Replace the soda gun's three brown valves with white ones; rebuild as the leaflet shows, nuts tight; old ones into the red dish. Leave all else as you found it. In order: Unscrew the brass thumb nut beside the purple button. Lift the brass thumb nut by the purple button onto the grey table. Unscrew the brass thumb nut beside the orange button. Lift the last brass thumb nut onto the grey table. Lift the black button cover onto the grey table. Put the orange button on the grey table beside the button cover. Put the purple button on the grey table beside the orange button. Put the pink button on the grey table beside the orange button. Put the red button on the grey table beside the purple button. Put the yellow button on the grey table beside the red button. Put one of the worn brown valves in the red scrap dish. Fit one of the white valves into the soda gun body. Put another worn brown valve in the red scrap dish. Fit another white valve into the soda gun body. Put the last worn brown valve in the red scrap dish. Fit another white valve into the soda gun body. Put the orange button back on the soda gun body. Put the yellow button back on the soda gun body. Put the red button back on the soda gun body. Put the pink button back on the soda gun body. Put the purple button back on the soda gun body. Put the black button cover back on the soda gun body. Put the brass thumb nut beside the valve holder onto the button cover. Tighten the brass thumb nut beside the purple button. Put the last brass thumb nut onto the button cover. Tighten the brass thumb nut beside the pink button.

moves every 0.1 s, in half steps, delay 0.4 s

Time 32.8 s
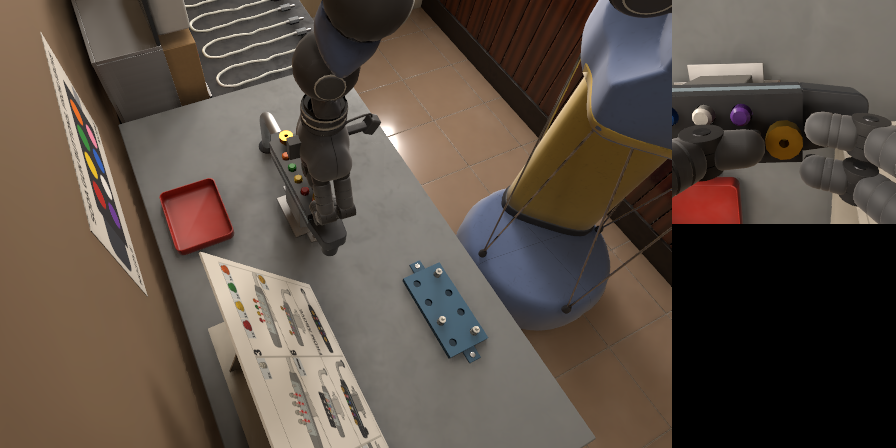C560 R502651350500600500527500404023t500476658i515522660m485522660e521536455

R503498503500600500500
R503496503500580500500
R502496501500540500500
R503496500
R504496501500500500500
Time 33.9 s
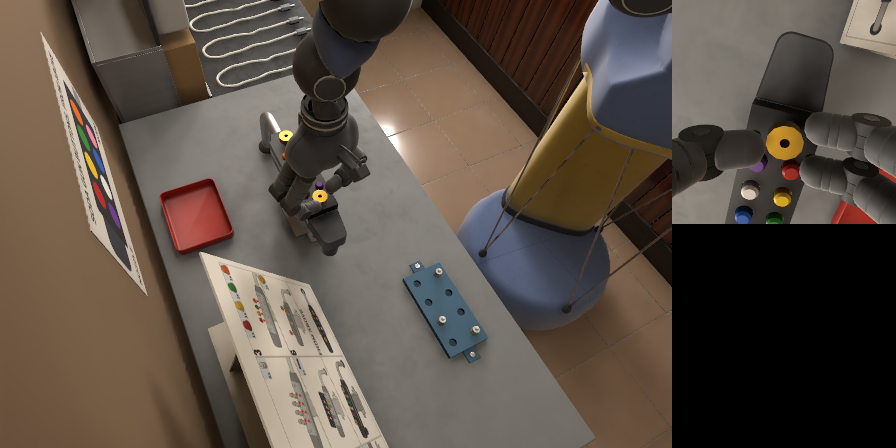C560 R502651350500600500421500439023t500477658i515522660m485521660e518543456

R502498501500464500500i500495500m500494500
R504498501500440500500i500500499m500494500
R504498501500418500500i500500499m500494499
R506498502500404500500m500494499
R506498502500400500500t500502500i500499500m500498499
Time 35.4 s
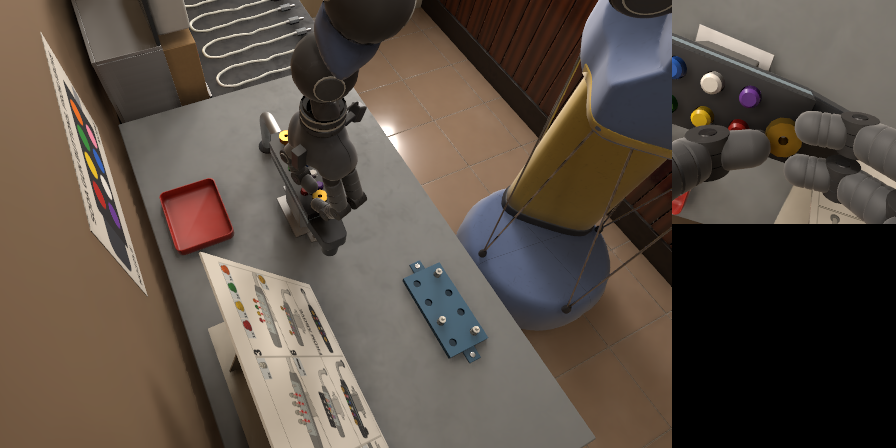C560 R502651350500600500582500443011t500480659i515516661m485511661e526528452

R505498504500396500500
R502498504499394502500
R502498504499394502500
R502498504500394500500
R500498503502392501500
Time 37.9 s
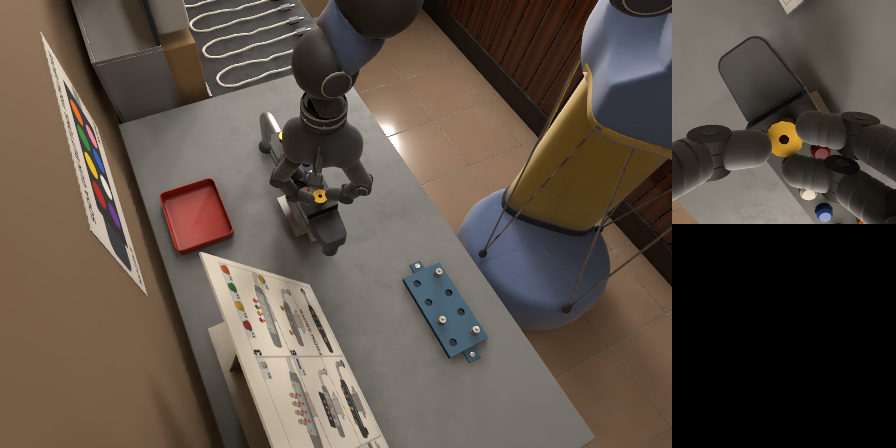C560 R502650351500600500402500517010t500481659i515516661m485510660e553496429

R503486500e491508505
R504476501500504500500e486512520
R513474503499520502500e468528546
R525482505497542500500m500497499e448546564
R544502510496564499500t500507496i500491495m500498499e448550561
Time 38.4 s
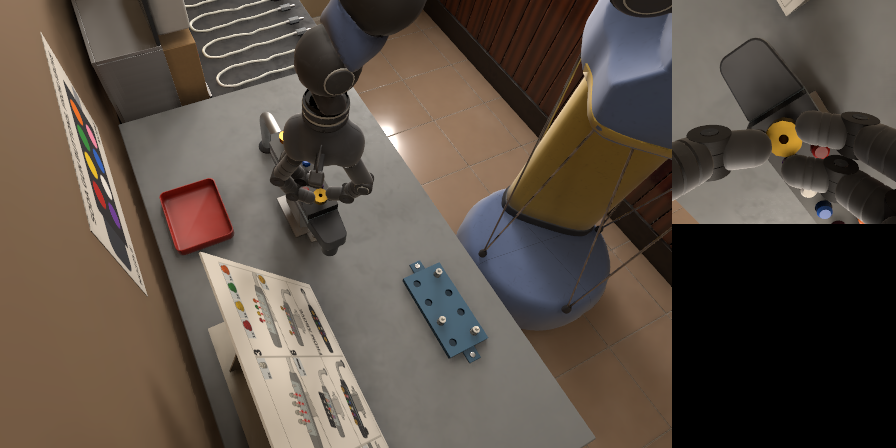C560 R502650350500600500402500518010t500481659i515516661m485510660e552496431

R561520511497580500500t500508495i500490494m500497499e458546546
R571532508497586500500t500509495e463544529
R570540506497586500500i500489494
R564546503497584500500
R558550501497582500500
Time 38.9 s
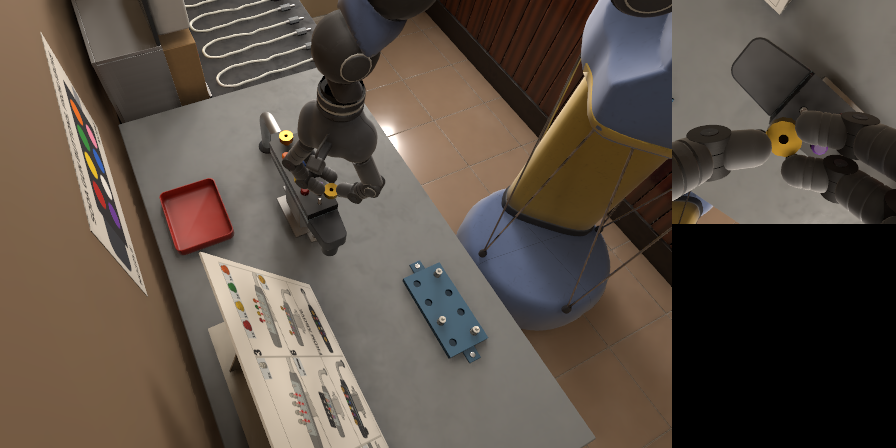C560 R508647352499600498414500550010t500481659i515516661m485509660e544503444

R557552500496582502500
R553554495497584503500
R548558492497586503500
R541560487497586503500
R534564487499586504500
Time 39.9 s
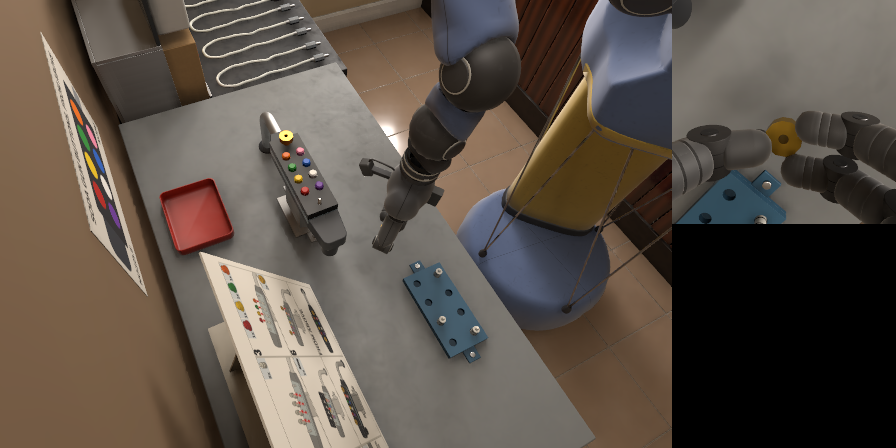C560 R534676349491600502547503588010t500481659i515516661m485509660e529522436

R502508501t500508495i500490494m500499500
R502500501498500499500t500506496i500491495m500500501
hold
hold
R503498500
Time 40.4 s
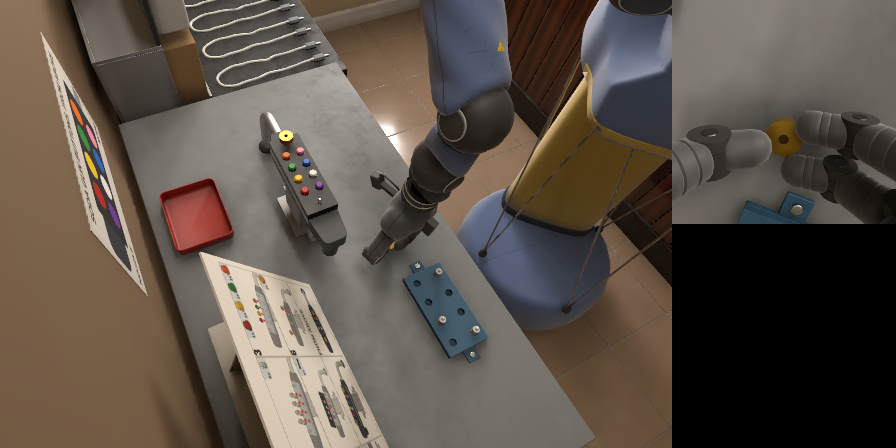C560 R536686347490599505571504571010t500481659i515516661m485509660e527528424

R503500500
R502502501500502503500
R502504501
R503504503
R502496501t500507496i500490494
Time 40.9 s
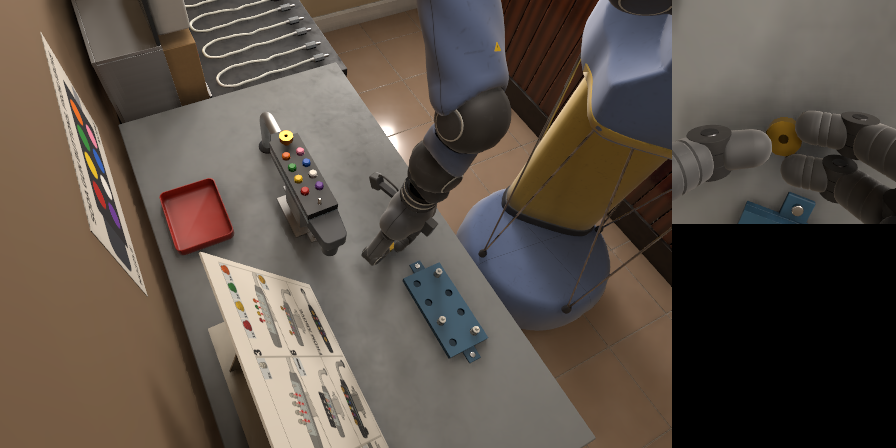C560 R536686347491600504571504571010t500481659i515516661m485509661e526529425

R502496501
hold
hold
hold
hold
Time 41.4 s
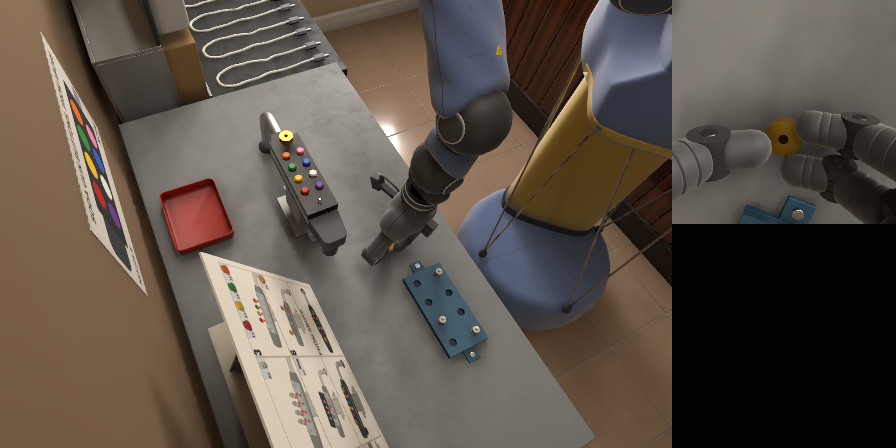C560 R536687347490599504571504570010t500480659i515516661m485509660e526529424

Rt500505497i500493496
Rt500502499i500498499
Rt500499500i500501500m500501500
Rt500497500i500503500m500503500
Rt500496500i500504500m500504500
Rt500495500i500505500m500506500
Rt500497500m500511500
Rt500500499i500502499
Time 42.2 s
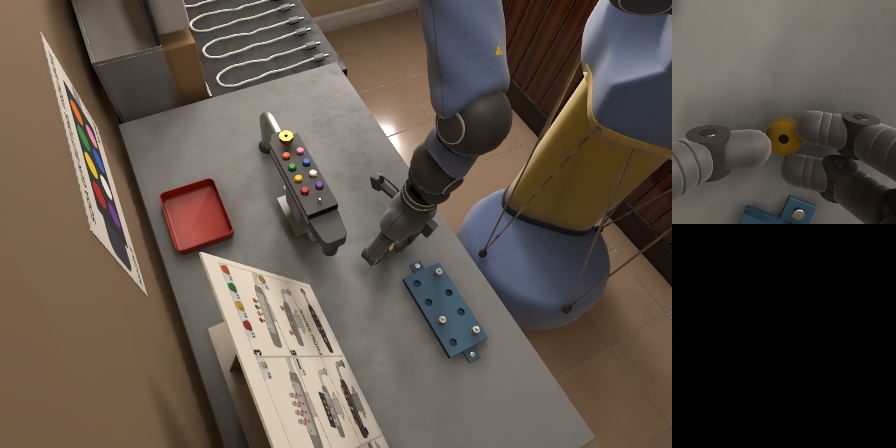C560 R536687347490599504571504570010t500480659i515517661m485509660e526529424

Rt500501500
hold
R503494500
R503480500
R503466503500506500500
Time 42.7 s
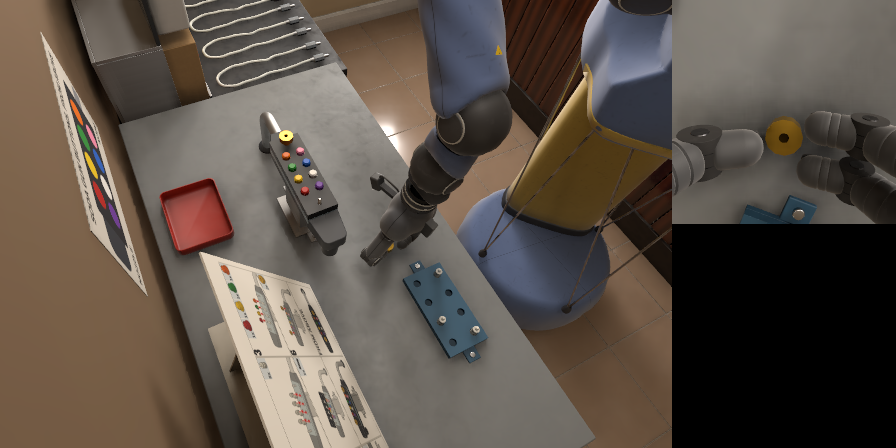C560 R536687347490599504571504570023t500476658i515522660m485521660e526529424

R501456508500528497500
R499454514500554497500
R491454524500580497500
R484454536498596499500
R477454544498604499500
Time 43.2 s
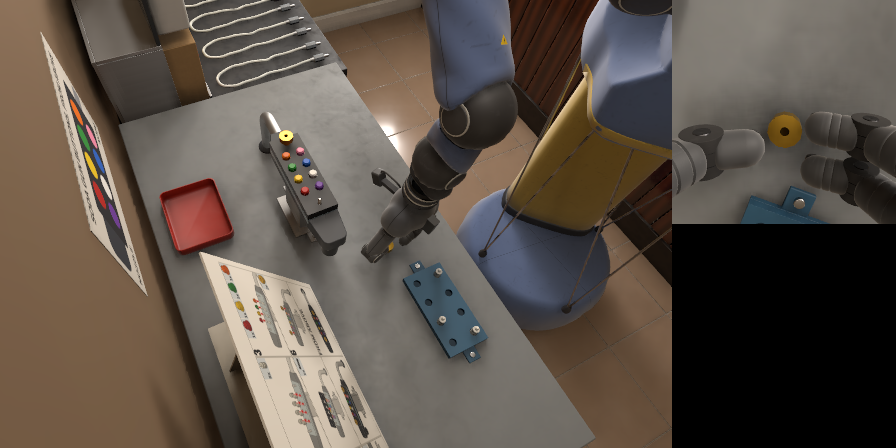C560 R536683348490599505574504567023t500476659i515522660m485522661e527527426

R472454547498604499500
R468454546498604499500
R462454547498606499500
R455454546500606500500
R452454546500604500500e506508569
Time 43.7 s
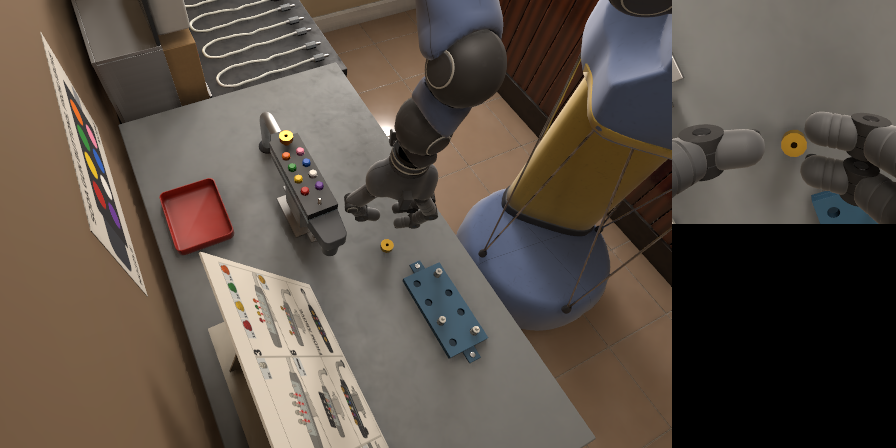C560 R531670357498600507599503486023t500476659i515522660m485522661e524530446

R446454544500606503500e516490562
R443454541500608503500e513500560
R442458540500606503500e503520557
R434460539500606503500e501524552
R428460537502606504500
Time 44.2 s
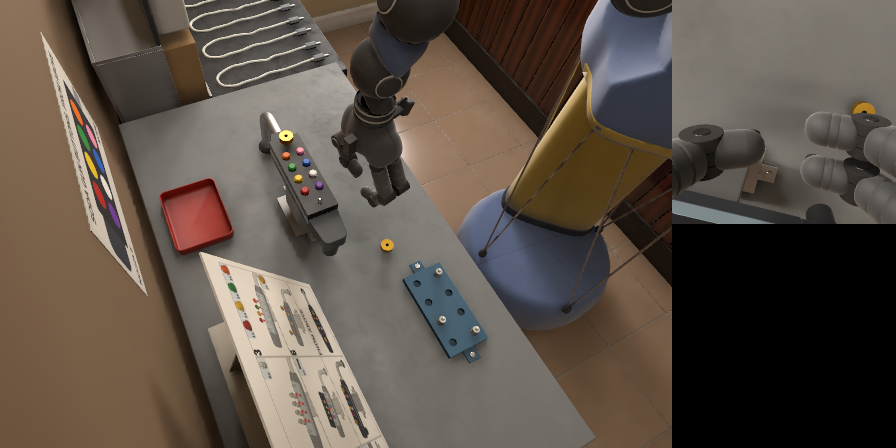C560 R520660367504600504554501416023t500476659i515522660m485522661e523536465

R431464531502602504500e505506525
R432468527502598504500e524456502
R437472524503590505500e530436486
R446478518502578504500e516464487
R459488513500564503500e497502495
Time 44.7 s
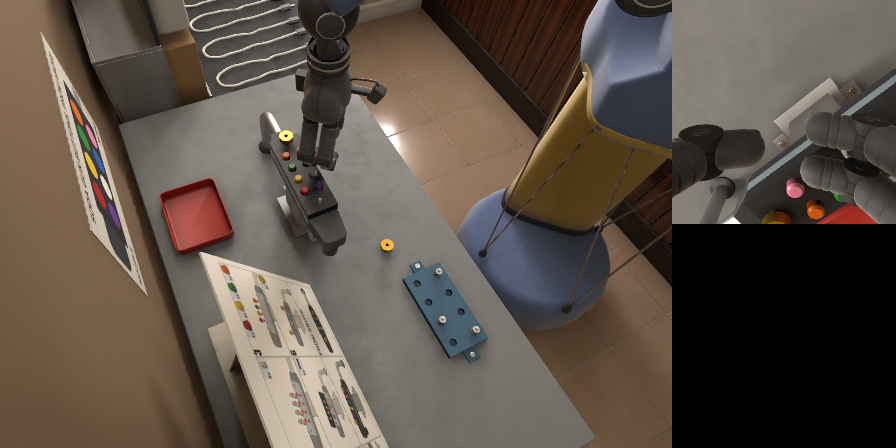C560 R503650377504600500462501408023t500476659i515522660m485522661e525539480

R468498510500542503500e495506493
R479502506500524503500e499498489
R493500502502512501500
hold
hold
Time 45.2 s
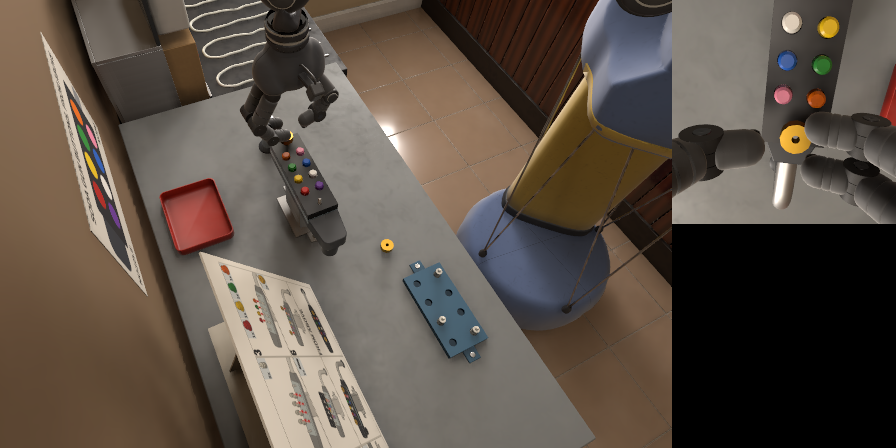C560 R488646382501600500411501455023t500476659i515522660m485522661e530531480

R502496501499498502500
hold
hold
R504512501
R504526501
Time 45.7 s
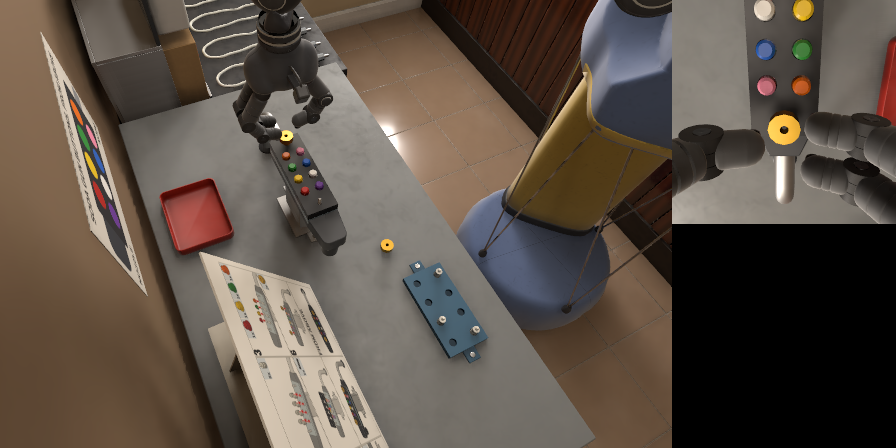C560 R486646382501600500408501462023t500476659i515522660m485522661e530529479

R503528503
R502520501
R504508501
R504500501
hold
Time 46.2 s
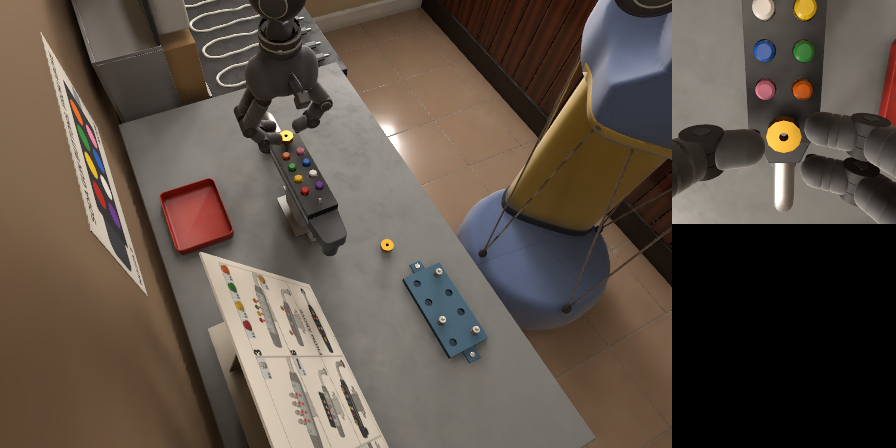C560 R486650382500600500408500461023t500476659i515522660m485522661e529531479

hold
Rt500506500i500496500m500495500
R502496504500498500500i500495500
R503496503500494500500t500506500i500495500m500494500
R502496501500488500500t500499499i500495500m500494499
R500498500499474502500i500495500m500494500
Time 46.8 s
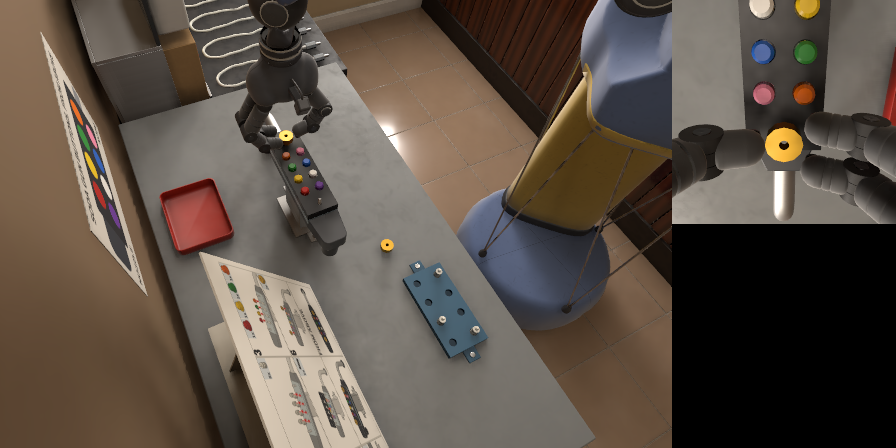C560 R486652382500600500408500461023t500476659i515522660m485522661e528533479

R500498500499454502500i500499500m500494499e504484488
R503496503500428500500i500501500m500494500
R504496501502410501500m500494499
R506496499500400500500t500501500i500499499m500498499
R506496499500396500500t500504499i500496498m500499498e516468477
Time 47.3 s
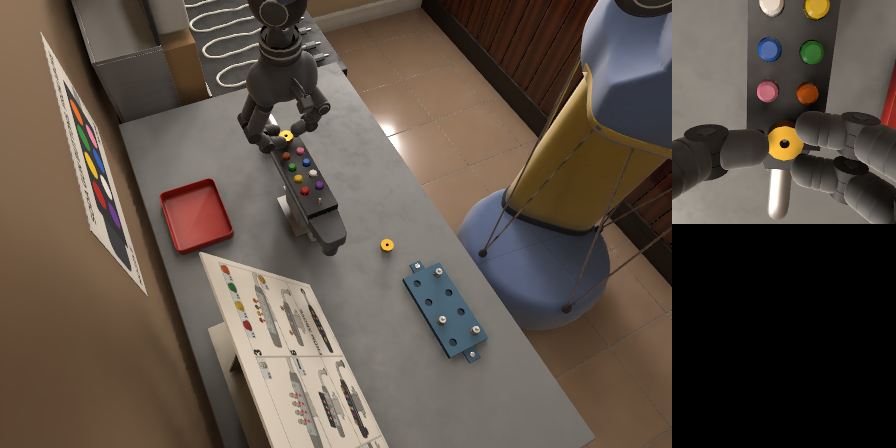C560 R486652382500600500412500452014t500478659i515516661m485515660e528532479

R507496501500392500500t500507497i500494497m500497497
R507494501499392502500t500508496i500492496m500495497
R507494501499392502500e519464474
R507494501499394502500t500507497i500491496
R509494502500396500500
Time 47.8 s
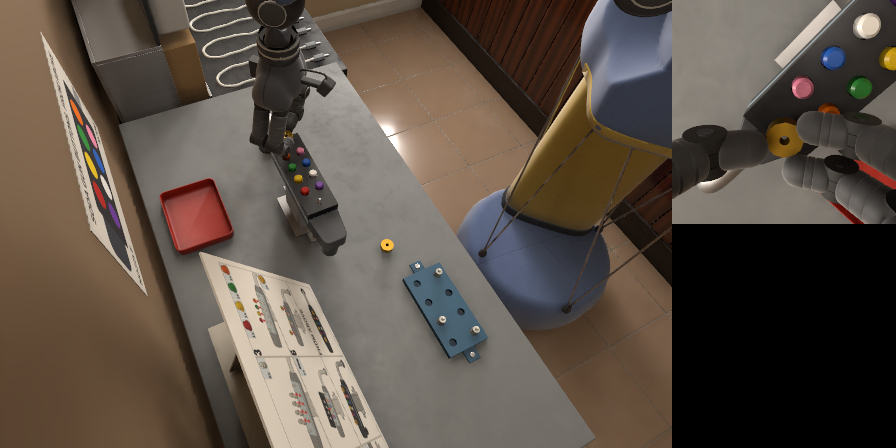C560 R486652382501600500471500404012t500479658i515517661m485510660e532523474

R507496503500396500500e518468465
R507496503500394500500e520466462
R507496503499394502500e520468462
R506496505499394502500
R505496507500394500500
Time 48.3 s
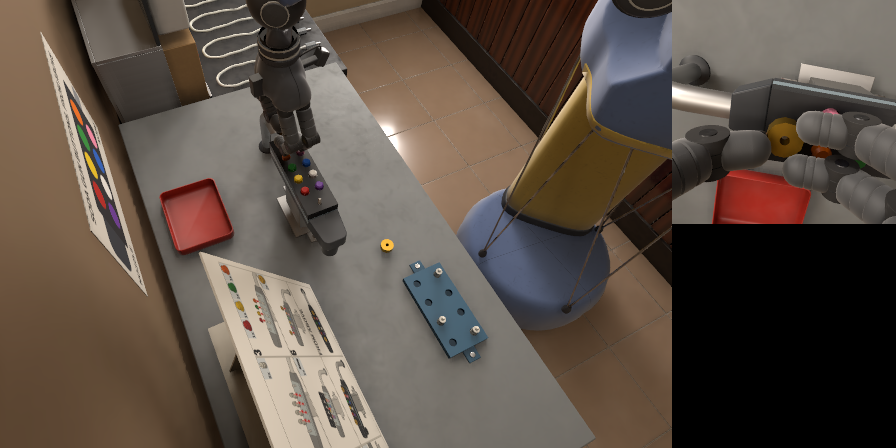C560 R486652382500600500562500421011t500480658i515517661m485510660e538513468

R503496505500392500500
R503496505500394500500
R503496505499394502500e524474452
R501496506500394503500
R501496506500392503500
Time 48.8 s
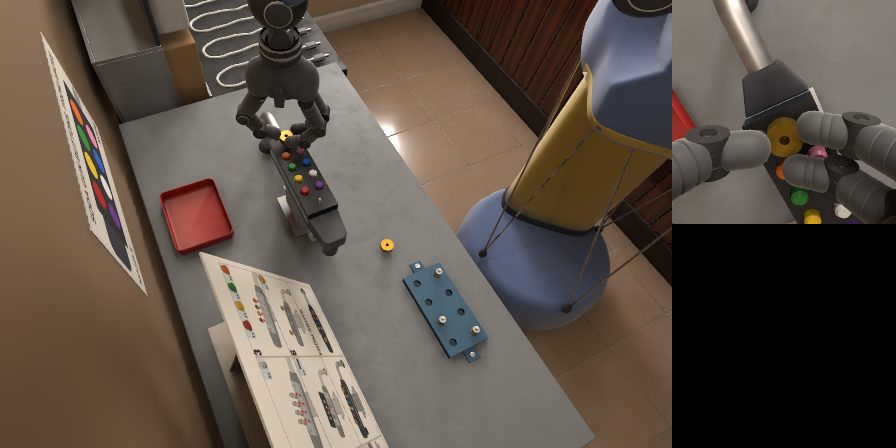C560 R486652382500600500600500505011t500480658i515517661m485510660e545504458

R499496504500392500500
R499496504500390500500
R497496503499392502500e521482442
R497496503499396502500e515488450
R497496500500398500500e504498470
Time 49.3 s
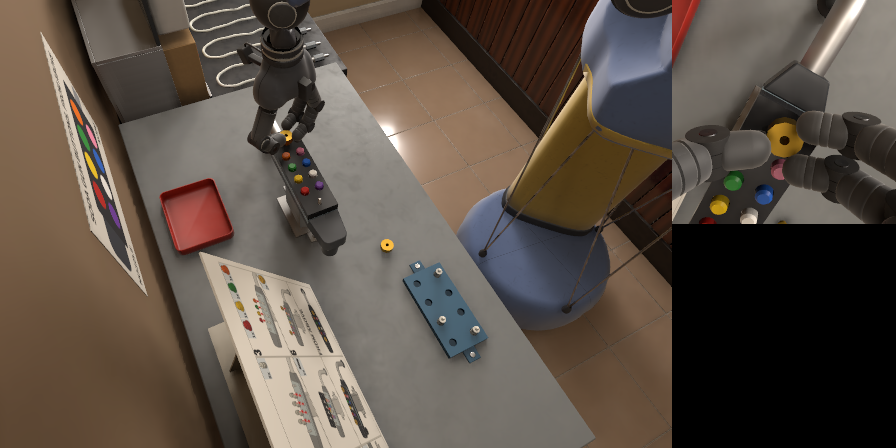C560 R487652382500600500554500584011t500480658i515517661m485510660e552495447

R497496500500400500500e495506491
R497496500499398502500e491506498
R498496499499398502500e491506498
R498496499500418500500e490508497
R500496497500454500500
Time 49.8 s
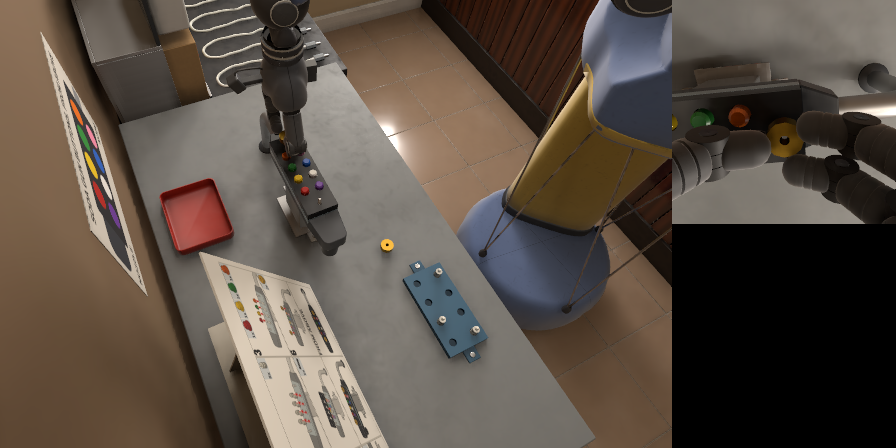C560 R487652383501600501455500589011t500480658i515517661m485510660e558491436

hold
hold
R502496501500500500500
hold
Rt500506497m500494495
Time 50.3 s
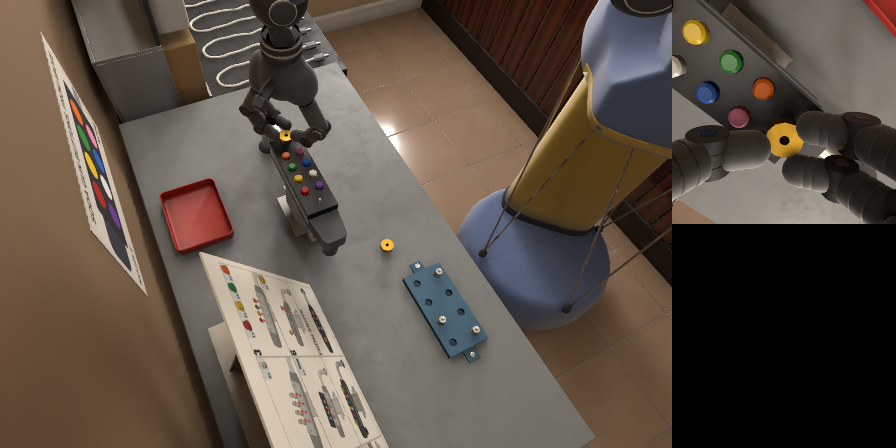C560 R486652383500600500410500543011t500480658i515517661m485510660e558490436

R503496500
R503496503
hold
hold
hold
hold
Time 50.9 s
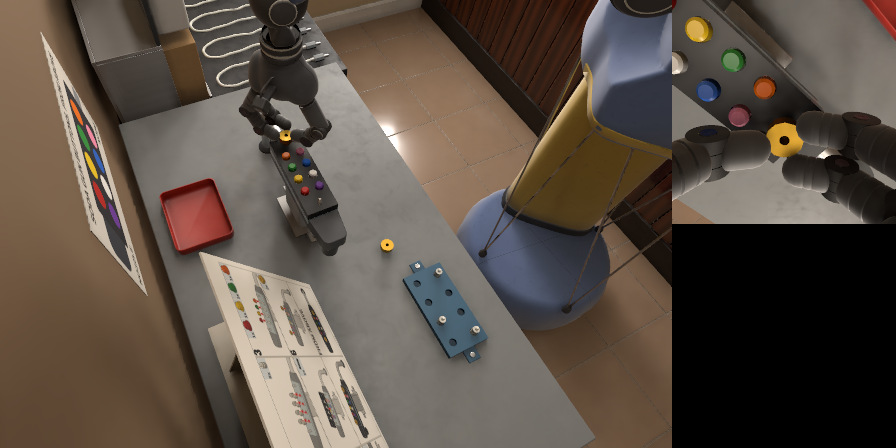C560 R486652383500600500409500542011t500480658i515517661m485510660e558490436

R501496498500504500500t500503499i500495498m500497498e485512506
R501496496500510500500t500500499i500499500m500500501e475520521
R501496496499526502500t500498500i500502500m500502500e460532550
R500496497499546502500t500497500i500503500m500503500e450542570
R501496498500574500500t500495501i500505500m500505500
R501496498500598500500t500496500i500505500m500511500
R503496497500610500500t500499500i500503499m500512500
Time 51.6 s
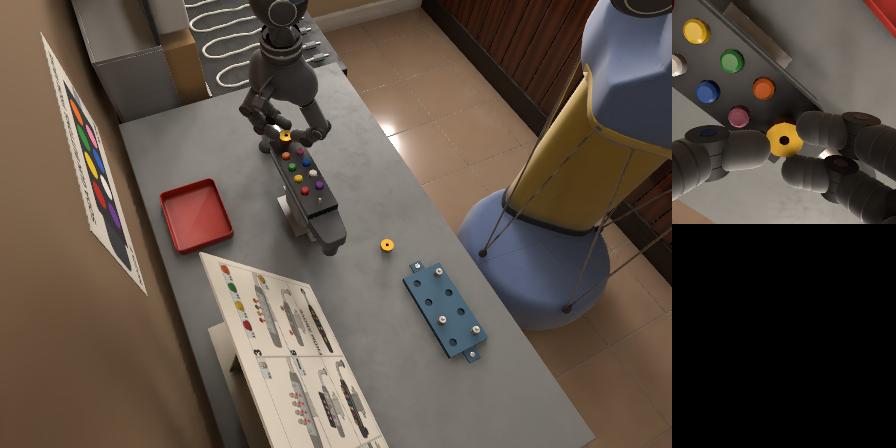C560 R486652383500600500411500545011t500480658i515517661m485510660e557491438

R503496500500610500500t500501500m500509500
R502496501500608500500m500503500
R502496504500604500500
R503498500500604500500m500499500
R503498500501604498500
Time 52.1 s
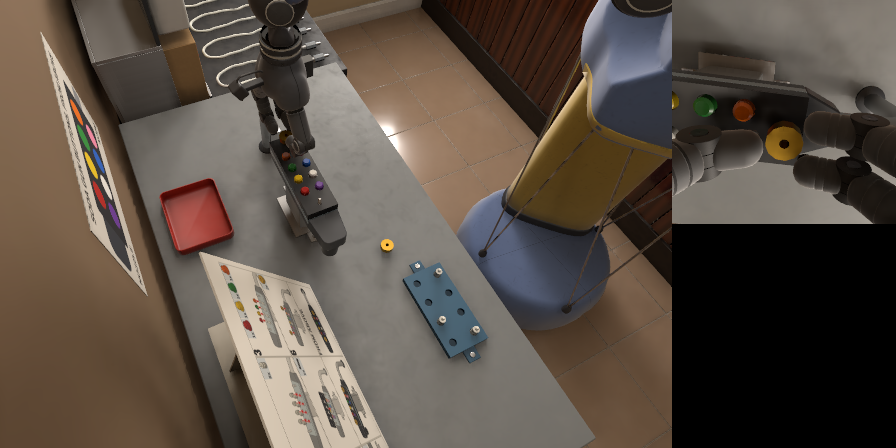C560 R486652382500600500459500591023t500475658i515522661m485519660e548500454

R503496500501604498500
R503496503500604500500
R504496501500602500500
R503498503500604500500
R503498500501604498500e474540513
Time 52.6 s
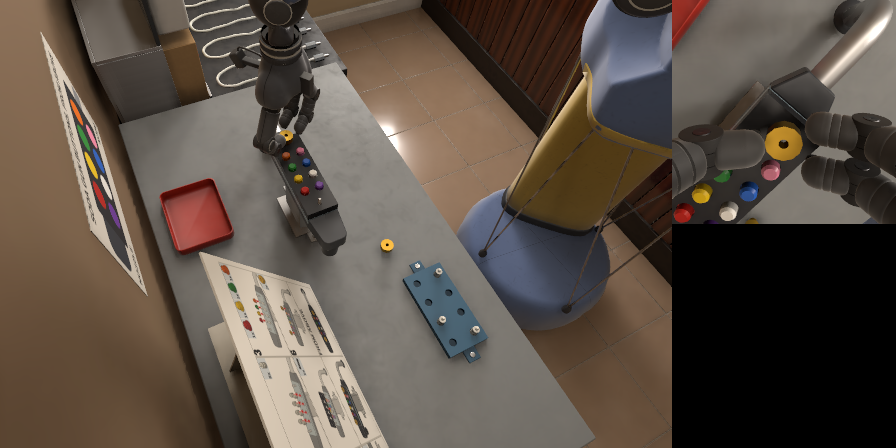C560 R486652382500600500551500586023t500476658i515522660m485522660e541509465

R503498500501604498500
R503496500503602500500
R503496500500604500500
R502496501500602500500e484528507
R503498503500594500500
